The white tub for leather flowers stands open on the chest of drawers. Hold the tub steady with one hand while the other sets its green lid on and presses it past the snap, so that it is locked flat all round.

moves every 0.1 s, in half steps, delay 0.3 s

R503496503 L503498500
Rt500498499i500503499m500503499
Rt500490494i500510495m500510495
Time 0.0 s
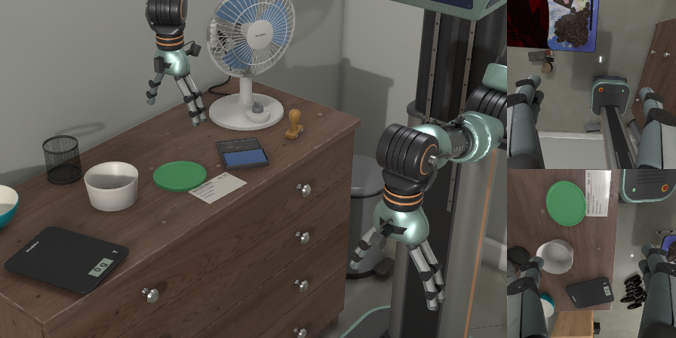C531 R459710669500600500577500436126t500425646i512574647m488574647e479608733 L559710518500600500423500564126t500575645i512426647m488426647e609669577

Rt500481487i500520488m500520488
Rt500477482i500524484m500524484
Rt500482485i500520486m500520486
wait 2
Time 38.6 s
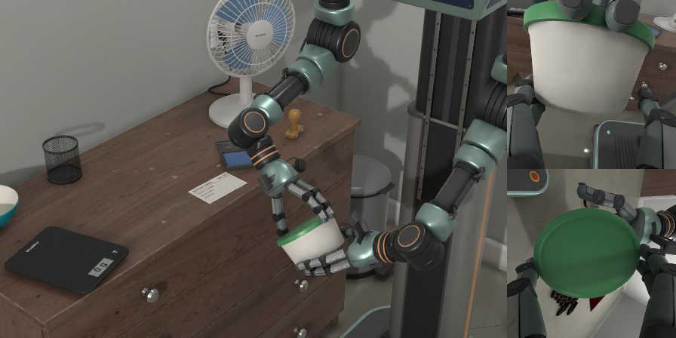C531 R529746607550569447553427456126t500422644i512567647m488568646e548680695 L539758602431545557560491580126t500574646i512424646m488434648e622680610

R496496505 L503496500
R488496511t500511504i500488502 L504496498m500499500
R478496523 L509496495
R466494532502500501500 L512494492
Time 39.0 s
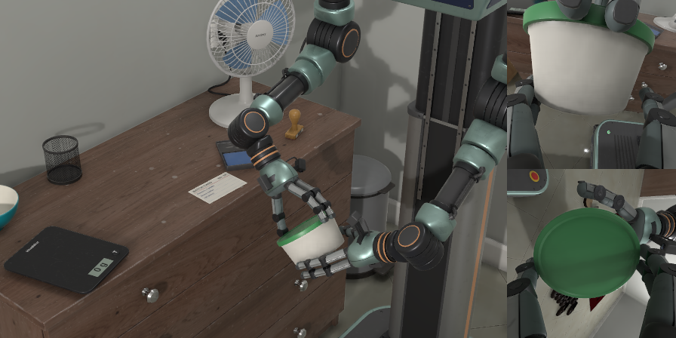C531 R529746607550569447553427456126t500422644i512567647m488568646e548680695 L539758602431545557560491580126t500575646i512426646m488427647e622680610

R452490543502500504500 L517492488
R441488552505500507500 L520490485
R429488561510500510500 L522492482
R421488564513500516500 L524490481
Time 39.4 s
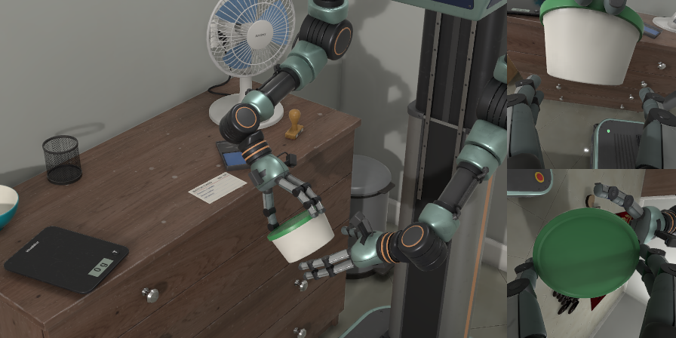C531 R524746611550569448553428456126t500421643i512567646m488567647e544679699 L540757600431545557560491580126t500575645i512426646m488426646e624680610

R416490563516500518500 L522490482
R415490562517500520500 L521490484
R415492559516500518500 L517492488
R412492557516500518500 L515494491
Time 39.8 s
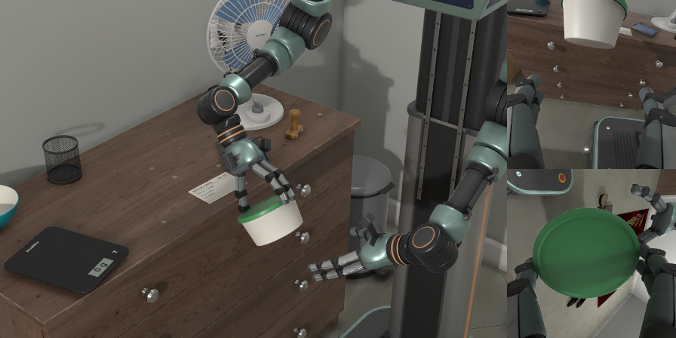C531 R507744624543577453560436451126t500421643i512567646m488567647e533676708 L545755596431545557560491580126t500575645i512426646m488426647e627680610

R410494555517500520500 L511496493
R409494554517500520500
R413496552516500518500 L503498500
R409496554516500518500
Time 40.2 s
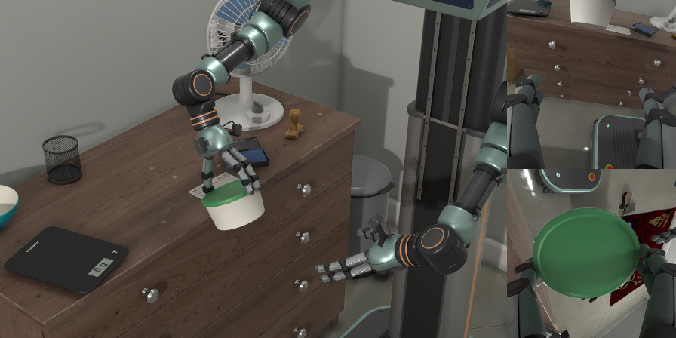C531 R488742636532587463567451444126t500421643i512567646m488567647e521671715 L548754594431545557560491580126t500575645i512426646m488426647e630680609

R409496554517500520500
R409494554517500520500
R413494552516500518500
R413496552516500518500
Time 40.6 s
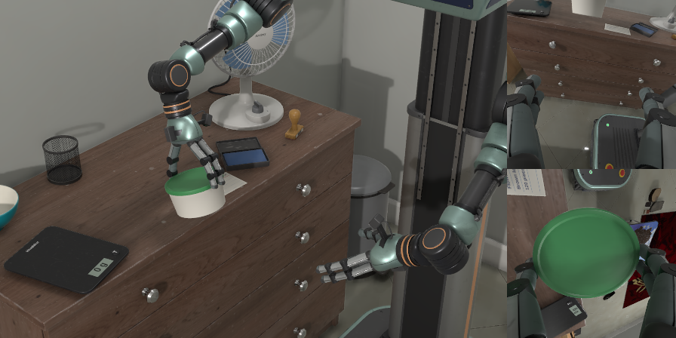C531 R470742646522593472572465440126t500421643i512567646m488567647e510666718 L548754593431545557560491580126t500575645i512426646m488426647e631680609

R410496553514500517500
R411496551511500515500
R415496549
R421500549
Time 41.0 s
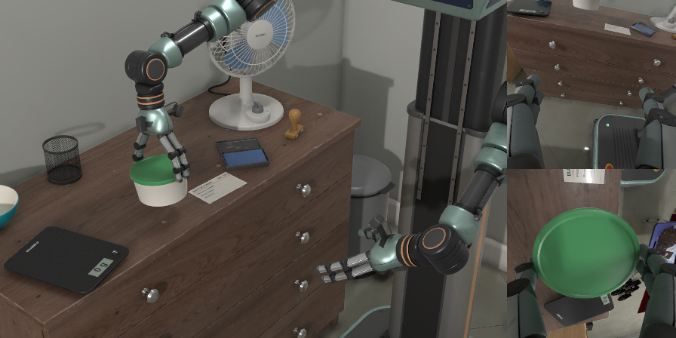C531 R448742658507599485576484437126t500421643i512567646m488567647e503662717 L548754593431545557560491580126t500575645i512426646m488426647e631680609

R426504545502500501500
R435512537
R451524527
R468534520
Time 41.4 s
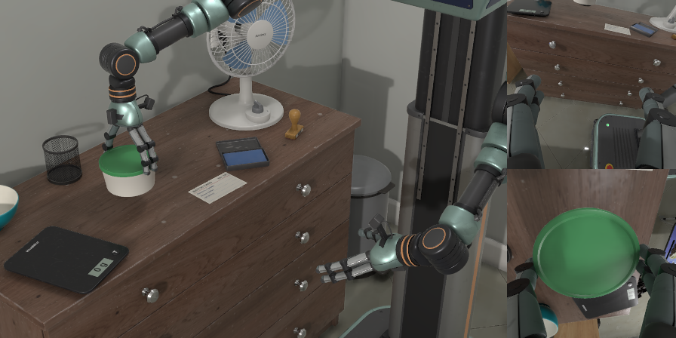C531 R429742669503599488577490437126t500421643i512567646m488567647e495658712 L548754594431545557560491580126t500575645i512426646m488426647e631680609

R485540511
R497540503
R502534501
R503526500t500508503i500492502m500491502
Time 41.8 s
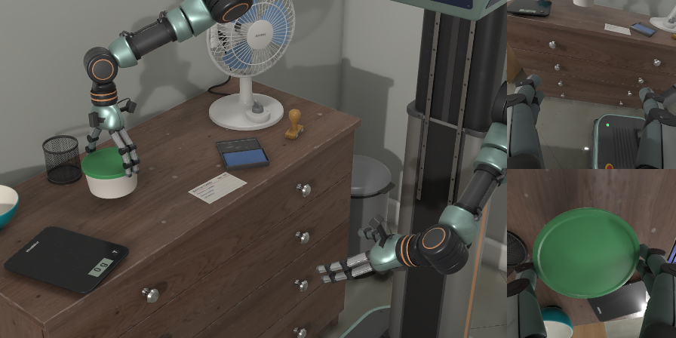C531 R419748674503599488577490437126t500421643i512567646m488567647e488656701 L548754593431545557560491580126t500575645i512426646m488426647e631680609

R503516500t500503501i500497501m500497501
R506508499t500499500i500501500m500501500
Rt500498500i500502500m500502500
Rt500497499i500503500m500503500
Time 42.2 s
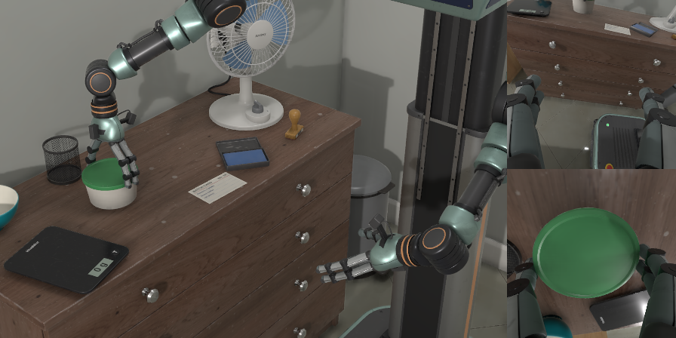C531 R419755674503599488577491437126t500421643i512567646m488567647e485655691 L548754593431545557560491580126t500575645i512426646m488426647e631680609

Rt500497498i500504500m500504500
Rt500492494i500514495m500514495
Rt500489491i500516492m500516492
Rt500495496
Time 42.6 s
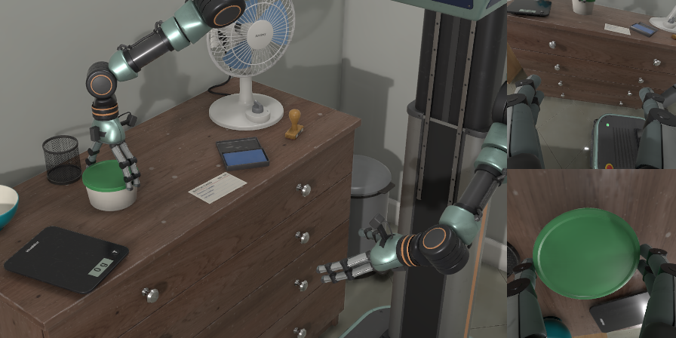C531 R419756674502599489577491437126t500417642i512570646m488570646e484654689 L548754594431545557560491580126t500575645i512426646m488426647e631680609

Rt500500499
R503494500t500503502
R503494500
hold
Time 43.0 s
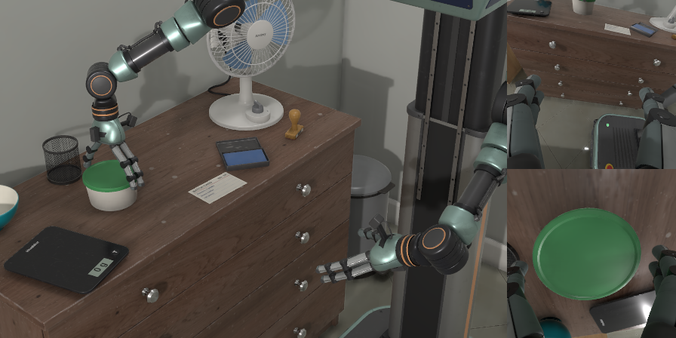C531 R419756674503599489577491437126t500409635i512585639m488585639e484655689 L548754593431545557560491580126t500575645i512426646m488426647e631680609

hold
R503490500
R503482500
R503468500
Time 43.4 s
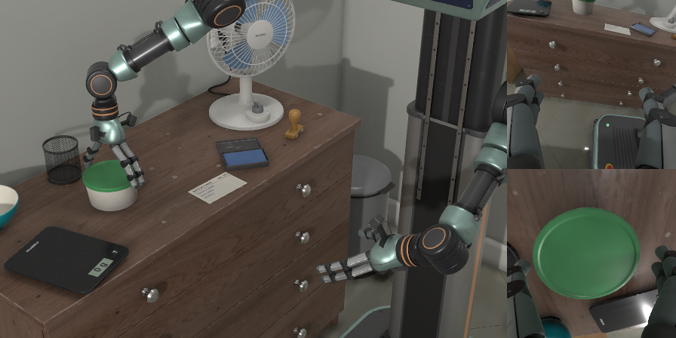C531 R419756674503599489577491437126t500412637i512587638m488587638e484655690 L548754594431545557560491580126t500575645i512426646m488426647e631680609

R504456501
R504444501
R504440501
R503442500
